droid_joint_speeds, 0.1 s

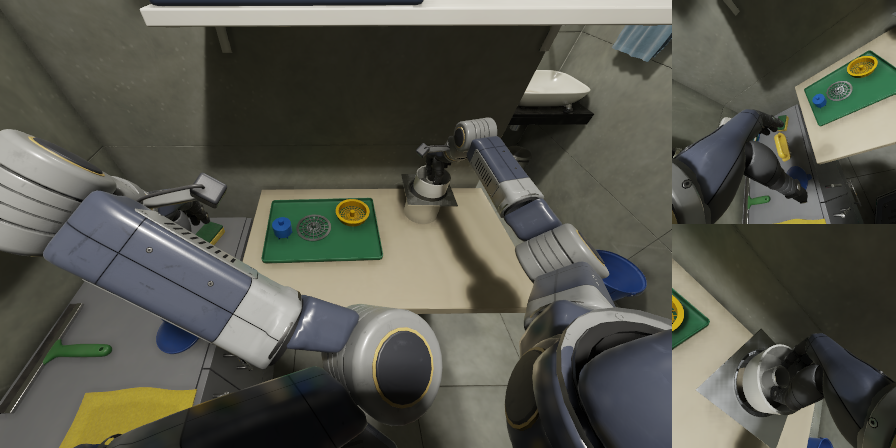R joints 45 70 -58 48 48 -61 -1, 675 -447 150, -1 -10 -99, 100 -9 0, 17, tips 15 24 125, 15 68 126, 6 45 63, -10 42 56, -22 42 51. L joints -69 85 54 125 -76 -99 -48, 405 142 327, 0 0 -100, -100 0 0, 96, tips 15 12 123, 21 -106 124, 4 -106 125, -13 -107 122, -28 -104 102. Torso joints 665. Base. Camera 111 -20 659, 65 -14 -75, -22 -98 0

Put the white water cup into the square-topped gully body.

[-0.06, -0.09, 0.00, -0.13, -0.04, 0.16, -0.05, 0.98, 0.000, 0.000, 0.000, 0.000, 0.000, 0.000, 0.000, 0.000, 0.000, 0.000, 0.000, 0.000, 0.000, 0.000, 0.000, 0.00, 0.00, 0.00, 0.00, 0.00, 0.00, 0.00, 0.00, 0.000, 0.000, 0.000, 0.000, 0.000, 0.000, 0.000, 0.000, 0.000, 0.000, 0.000, 0.000, 0.000, 0.000, 0.000, 0.000, 0.000, 0.000, 0.00]
